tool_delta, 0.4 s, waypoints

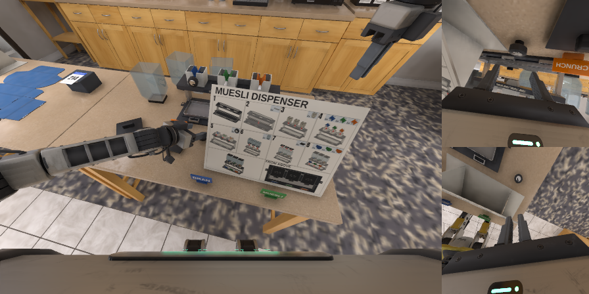R 330 180 347, 0 100 0, 90 0 44, 12. L -95 434 390, 52 54 66, -79 1 61, 64. Base. Head 0 54. Camera 1291, 0 81 58, 100 0 0

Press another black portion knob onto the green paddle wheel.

R500500500 L509498502501498501500 B500500500
